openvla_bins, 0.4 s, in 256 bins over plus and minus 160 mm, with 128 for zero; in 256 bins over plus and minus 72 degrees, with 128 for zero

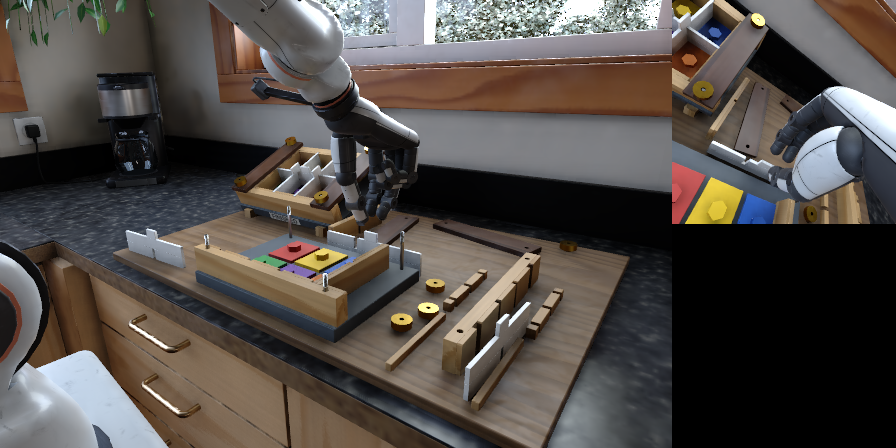R 55 -23 734, 7 93 36, 69 -30 65, 15, tips 21 49 176, 33 85 178, 9 85 178, -14 57 94, -31 55 84. Base. Camera 334, -3 -94 -33

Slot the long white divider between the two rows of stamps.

130 132 135 128 121 126 28 128 128 128 128 128 128 128 128 128 128 128 128 128 128 128 128 128 128
